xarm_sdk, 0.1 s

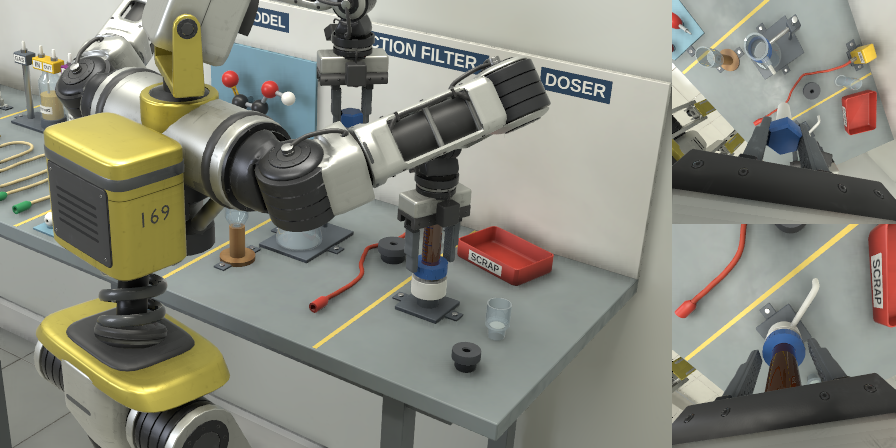R 441 -119 91, 0 0 -100, 98 -22 0, 65. L 440 71 273, 0 0 -100, 81 -59 1, 36. Base. Camera -757 -1086 884, 64 63 -43, 71 -70 3
right.set_servo_cartesian([441.4, -118.6, 91.2, 180.0, -0.2, 77.4])
right.set_gripper_position(499)
left.set_servo_cartesian([440.0, 71.0, 272.5, 179.7, 0.1, 54.1])
left.set_gripper_position(277)
base.move(0.0, 0.0, 0.0)

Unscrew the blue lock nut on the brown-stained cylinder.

right.set_servo_cartesian([441.2, -118.6, 91.2, 180.0, -0.2, 77.6])
right.set_gripper_position(329)
left.set_servo_cartesian([439.9, 71.0, 272.8, 179.7, 0.1, 54.1])
left.set_gripper_position(0)
